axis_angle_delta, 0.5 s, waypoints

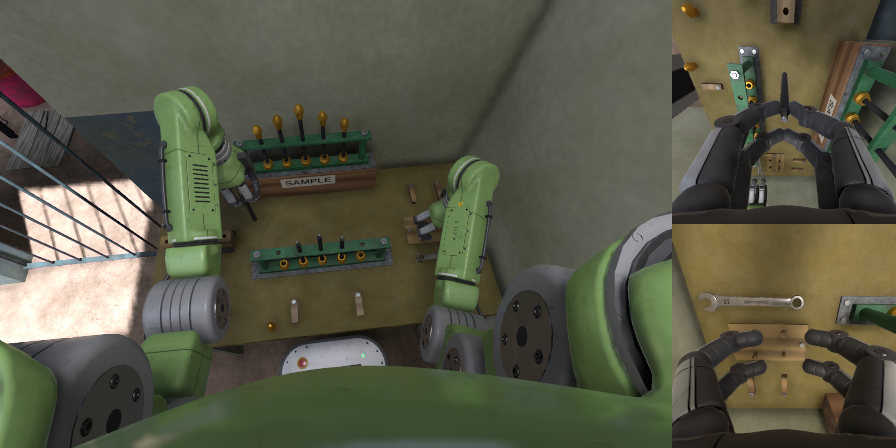R 407 -319 118, -1 0 -100, -3 100 0, 41, tips 19 -28 131, 18 29 131, -18 28 131, -18 -28 131. L 494 153 263, 0 -15 -99, 100 1 0, 5, tips 18 11 146, 18 -10 146, -18 -5 145, -18 5 145. Base. Camera 94 -8 886, 43 -5 -90, -11 -99 0

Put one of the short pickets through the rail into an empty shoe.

right position: 0.0 0.0 0.0; rotation: 1.00 -0.02 0.03 0.1; gripper: 4.1; thumb: 0.0 0.0 0.0; index: 0.0 0.0 0.0; middle: 0.0 0.0 0.0; ring: 0.0 0.0 0.0
left position: -5.3 -18.7 3.2; rotation: -0.08 0.10 -0.99 1.0; gripper: 0.0; thumb: 0.0 -1.6 -0.8; index: 0.0 2.5 -1.4; middle: 0.0 2.2 -1.3; ring: 0.0 -2.2 -1.3
base: 0.0 0.0 0.0
